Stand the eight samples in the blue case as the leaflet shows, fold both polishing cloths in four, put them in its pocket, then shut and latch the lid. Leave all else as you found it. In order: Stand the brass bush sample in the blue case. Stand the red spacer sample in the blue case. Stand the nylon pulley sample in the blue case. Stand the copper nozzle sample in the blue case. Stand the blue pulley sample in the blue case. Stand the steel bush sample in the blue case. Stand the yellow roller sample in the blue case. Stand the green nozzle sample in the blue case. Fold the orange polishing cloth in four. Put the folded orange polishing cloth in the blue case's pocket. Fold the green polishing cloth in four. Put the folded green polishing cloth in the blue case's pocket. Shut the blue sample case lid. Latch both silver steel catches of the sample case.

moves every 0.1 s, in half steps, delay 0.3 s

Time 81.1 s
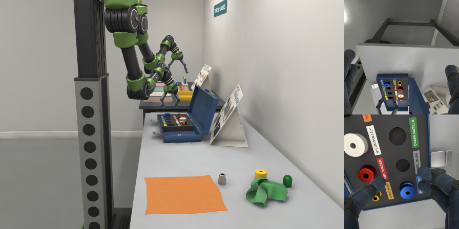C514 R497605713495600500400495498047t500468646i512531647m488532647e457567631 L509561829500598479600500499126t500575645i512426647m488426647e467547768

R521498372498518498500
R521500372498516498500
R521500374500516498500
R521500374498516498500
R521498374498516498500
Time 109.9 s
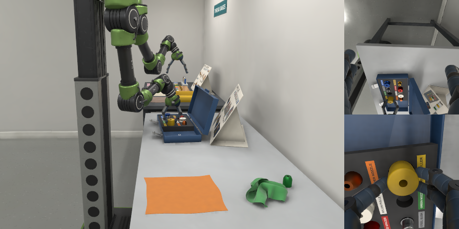C514 R499619688494600500401494488036t500474645i512527647m488526646e451574607 L509561829500598479600500499126t500575645i512426647m488426647e467547768

R498506498
R498504498
hold
Rt500513497i500486496
hold
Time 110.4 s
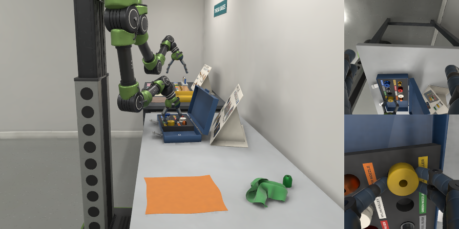C514 R499621688494600500401494488036t500474645i512527647m488526646e451574607 L509561829500598479600500499126t500575645i512426647m488426647e467547768

hold
Rt500507498i500493498m500494498
R500498498t500501500i500501500m500501500
Rt500499500i500502500m500502500
Rt500498500i500503500m500503500
Rt500496500i500503500m500503500
Rt500493500i500505500m500506500
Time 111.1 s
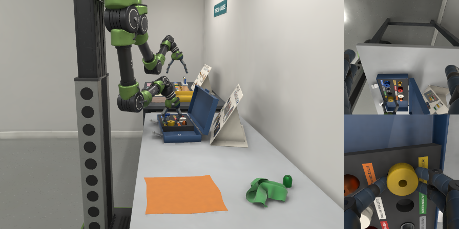C514 R499621688494600500401494488038t500473645i512528647m488527646e451574607 L509561829500598479600500499126t500575645i512426647m488426647e467547768

Ri500504500m500505500
Rt500496500i500502500
hold
hold
hold
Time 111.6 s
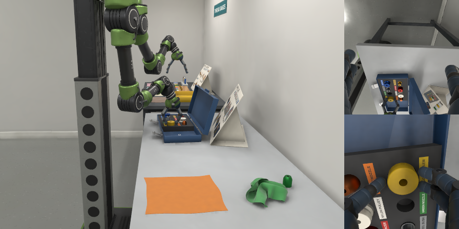C514 R499621688494600500401494488051t500465645i512534647m488533646e451574607 L509561829500598479600500499126t500575645i512426647m488426647e467547768

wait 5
R498488498t500499500i500501500m500501500
R498476498
R498450498
R500430494
R508418476500504500500
R518418450500508498500
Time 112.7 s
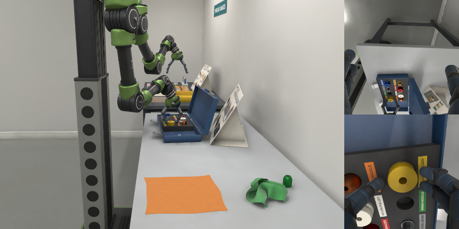C514 R499618688494600500401494488052t500465645i512534647m488534646e451574607 L509561829500598479600500499126t500575645i512426647m488426647e467547768

R530436422500512498500
R537458402500516498500
R543474388498518498500
R545482384498520498500
R545486382498520498500
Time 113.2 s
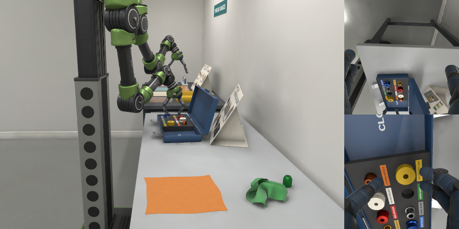C514 R503604678495600501400495493053t500465645i512534647m488534646e450575604 L509561829500598479600500499126t500575645i512426647m488426647e467547768

R545486382498520496500
R545486382498520496500
R545486382498520496500
R545486382498520496500
R547484384500520496500
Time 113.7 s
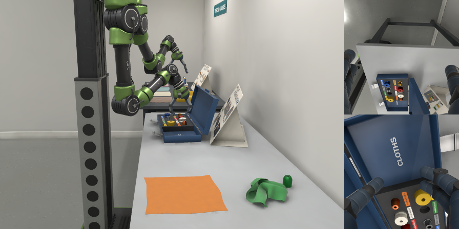C514 R514600652496600501400496509053t500465645i512534647m488534646e445576594 L509561829500598479600500499126t500575645i512426647m488426647e467547768

R547484384498518496500
R549486384498518496500
R551486384498518496500
R553486384498520496500
R557484386498518496500
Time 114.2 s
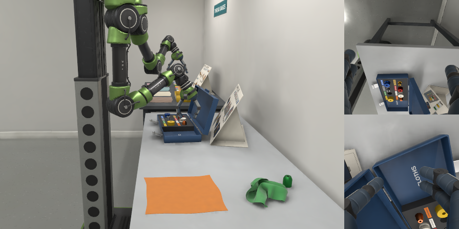C514 R523598631498600501402498520053t500465645i512534647m488534646e440575591 L509561829500598479600500499126t500575645i512426647m488426647e467547768

R559484388498518496500
R561486390498518498500
R563486390500516500500
R567484392500516500500
R569484392500514500500
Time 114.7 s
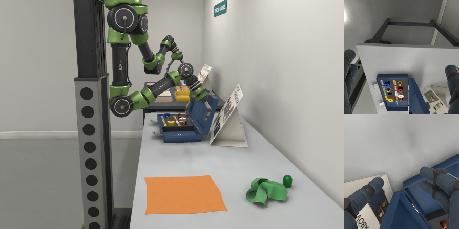C514 R534595609499600501406499533053t500465645i512534647m488534646e442575593 L509561829500598479600500499126t500575645i512426647m488426647e467547768

R569484394500514500500
R571484396498514500500
R573484398500514500500
R575486398500514500500
R577486400500514500500
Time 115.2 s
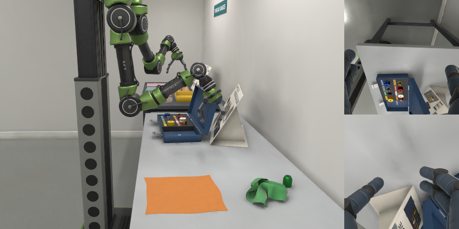C514 R548592587499600502409498542053t500465645i512534647m488534646e456575594 L509561829500598479600500499126t500575645i512426647m488426647e467547768

R577484400500514500500
R577484400500512500500
R577484400500512500500
R577484400500514502500
R577484400500514502500
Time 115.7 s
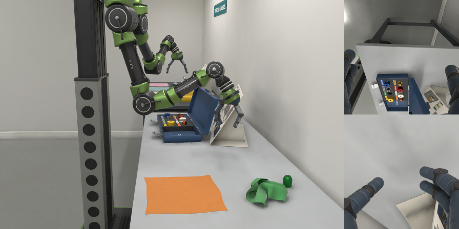C514 R564590567498600502414497551053t500465645i512534647m488534646e473571589 L509561829500598479600500499126t500575645i512426647m488426647e467547768

R577484402500514500500
R577484402500512500500
R575484402500512500500
R577484400500512500500
R575484400500514500500
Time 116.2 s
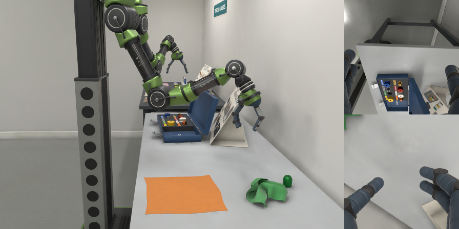C514 R580587548496600503419495558053t500465645i512534647m488534646e491562580 L509561829500598479600500499126t500575645i512426647m488426647e467547768

R577484400500514500500
R577484402500514500500
R575484402500512500500
R571484410500512500500
R564486418500510498500
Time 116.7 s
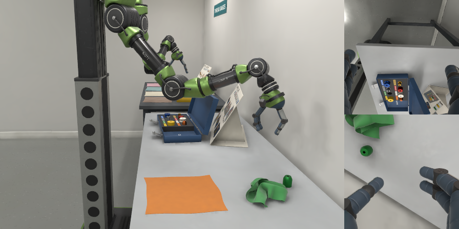C514 R596584528495600504425494566053t500465645i512534647m488534646e507548568 L509561829500598479600500499126t500575645i512426647m488426647e467547768

R548488438498508498500
R532492456498506498500
hold
R506496488
hold
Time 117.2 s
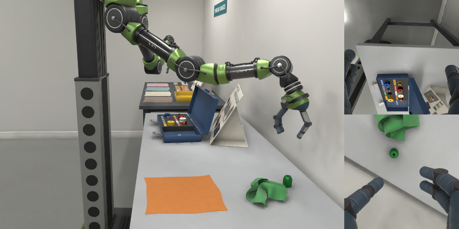C514 R608582513495600505429493570053t500465645i512534647m488534646e519528559 L509561829500598480600500499126t500575645i512426647m488426647e467547768

hold
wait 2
R496502500 L498500498
R496512500e502508500 L498510498e502512502
R496528500e504522500 L498526498e502526502
R496544500e504536500 L498544498e502542500
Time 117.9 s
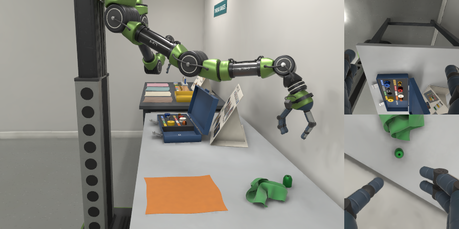C514 R609582511496600504430494571053t500465645i512534647m488534646e520525558 L509561829500598480600500499126t500575645i512426647m488426647e467547768

R498558498e504542498 L498558498e502552498
R498562498e504546498 L498562500e502556498
R498558498e504548498 L498558500e502556500
R498554498e502550500 L498554498e502554500
R496552500e502550500 L498552498e502554500
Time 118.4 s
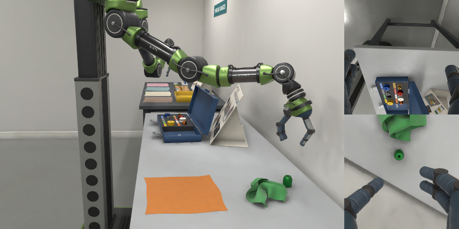C514 R609591511496600505430494571053t500465645i512534647m488534646e520532558 L509570829500598479600500499126t500575645i512426647m488426647e467555768

R496550500e502548500 L498548498e502552502
R496550500e502548500 L498548498e502552502
R498552500e504548500 L498552498e502552502
R498554498e504548500 L498554498e502554500
R498552498e504550500 L498552498e502554502
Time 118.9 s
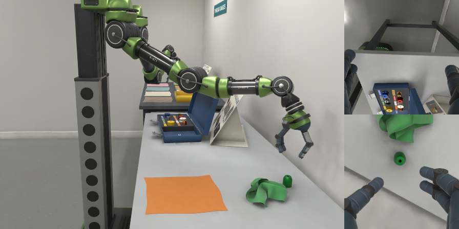C514 R609602511496600504430494571053t500465645i512534647m488534646e520543558 L509581829500598479600500499126t500575645i512426647m488426647e467566768

R496552498e502552500 L498552500e502554502
R496548500e502552500 L498546500e502552504
R496538500e502548500 L498538498e504546506
R498524500e504530500 L496522498e502532504
hold
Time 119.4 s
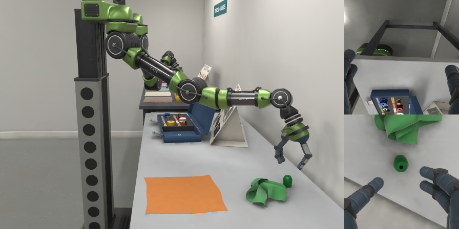C514 R609612511496600504430494571053t500465645i512534647m488534646e520554558 L509592829500598479600500499126t500575645i512426647m488426647e467577768

hold
hold
hold
hold
R496504498
R496510498
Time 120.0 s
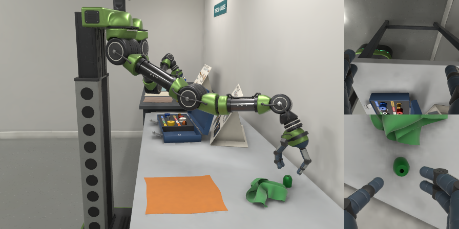C514 R609615511496600504430494571053t500465645i512534647m488534646e520559558 L509595829500598479600500499126t500575645i512426647m488426647e467581768

R496524498
R496536500
R496546500
R494548500
R494540498
R496528498
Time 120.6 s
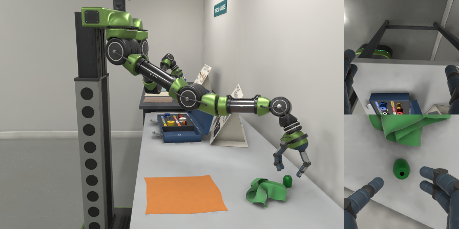C514 R609620511496600505430494571053t500465645i512534647m488534646e520559558 L509595829500598479600500499126t500575645i512426647m488426647e467581768

R496514498
hold
R496502500
hold
hold
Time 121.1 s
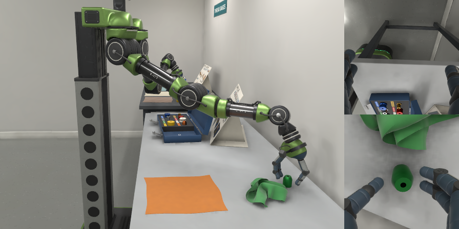C514 R608626511496600504430494571053t500465645i512534647m488534646e521558558 L509595829500598480600500499126t500575645i512426647m488426647e467581768

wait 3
R496498500
hold
hold
R496498500
hold
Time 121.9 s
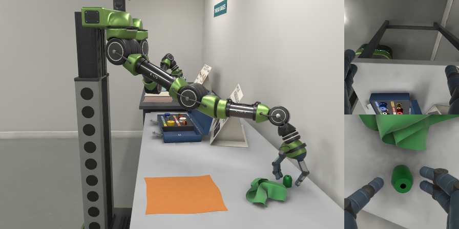C514 R608626511496600504430494571053t500465645i512534647m488534646e520559558 L509595829500598479600500499126t500575645i512426647m488426647e467581768

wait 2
Rt500505500i500495500m500495500
hold
Rt500505500i500495500
Rt500505500i500495500m500495500
Rt500505500i500495500m500495500
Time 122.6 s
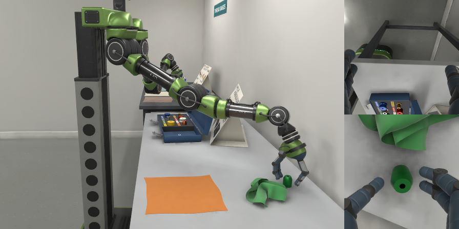C514 R608626511496600504430494571047t500468645i512531647m488531646e520559558 L509595829500598480600500499126t500575645i512426647m488426647e467581768

Rt500505500i500495500m500495500
Rt500505500i500495500m500495500
Rt500505500i500495500m500495500
Rt500505500i500495500m500495500
Rt500505500i500495500m500495500
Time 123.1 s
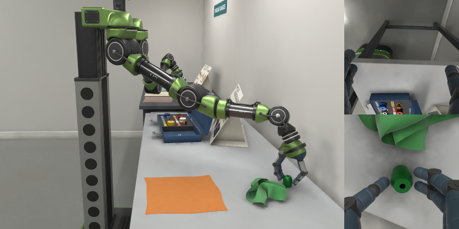C514 R608626511496600504430494571033t500475645i512525647m488525646e520559558 L509595829500598479600500499126t500575645i512426647m488426647e467581768

Rt500499500i500499500m500495500
Rt500501500i500499500m500499500
Rt500507498i500495498m500497499
Rt500512496i500492497m500494498
Rm500494498
Ri500492498m500493498
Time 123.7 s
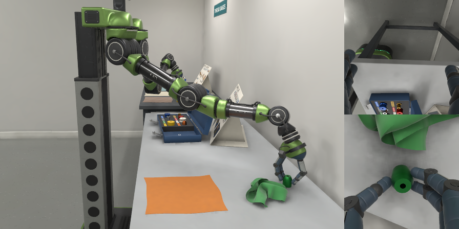C514 R608626511496600504430494571027t500477646i512521647m488520647e520559558 L509595829500598479600500499126t500575645i512426647m488426647e467581768

hold
Ri500491498
hold
hold
R498494500 L500496498
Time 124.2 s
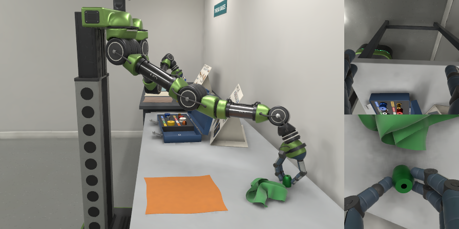C514 R608626511496600504430494571024t500480645i512521647m488520647e520559558 L509595829500598480600500499126t500575645i512426647m488426647e467581768

R498486500i500491497m500492497e504482500 L498486498e502486500
R498470500t500510497e504466500 L498470498e502470500
R496454500i500490497e502450500 L498452500e502454502
R496438500e502444500 L498438500e502442502
R496428500t500511496i500490497m500491497e502440500 L498430500e504438504
R496432500t500512496i500489497e502438500 L498432498e504438504
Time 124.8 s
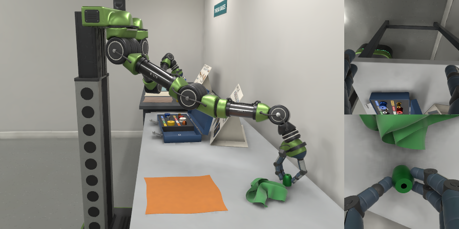C514 R608624511496600504430494571024t500479645i512521647m488520646e520555558 L509592829500598479600500499126t500575645i512426647m488426647e467577768

R496434498t500513496e502436500 L498434498e502438502
R496436498e502436500 L498436498e502438502
R496438498i500489496e504434498 L498438498e502440500
R496440500e504434500 L498440498e502440500
R496440500e504434500 L498440498e502440500
